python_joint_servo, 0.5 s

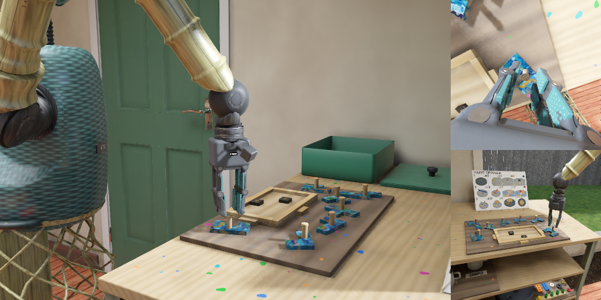R joints 150 18 11 122 -38 -36 94, 616 -233 77, 0 -1 -100, -87 -49 0, 29. Torso joints 569. Base. Camera 792 -1139 370, -20 96 -18, 98 20 -1
arm.servo_j([2.624, 0.308, 0.183, 2.134, -0.659, -0.627, 1.635])
arm.gripper.move(0.029)
torso.move(0.569)
base.move(0.000, 0.000, 0.000)

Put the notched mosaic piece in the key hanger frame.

arm.servo_j([2.572, 0.284, 0.167, 2.142, -0.684, -0.552, 1.659])
arm.gripper.move(0.027)
